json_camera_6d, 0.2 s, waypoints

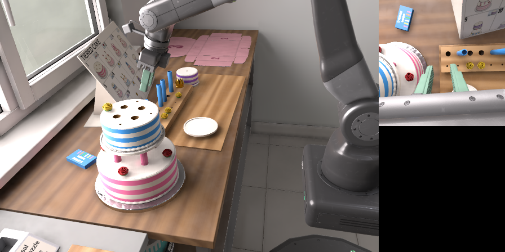R -128 -123 973, -28 77 58, 22 -53 82, 30. Base. Camera 612, -6 -84 -53
{"arm": {"position": [-0.128, -0.123, 0.973], "rotation": [-0.934, -0.357, 0.025, 0.225, -0.531, 0.817], "gripper": 0.030}, "base": [0.000, 0.000, 0.000]}

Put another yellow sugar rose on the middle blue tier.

{"arm": {"position": [-0.110, -0.120, 1.024], "rotation": [-0.933, -0.358, 0.025, 0.226, -0.533, 0.815], "gripper": 0.030}, "base": [0.000, 0.000, 0.000]}
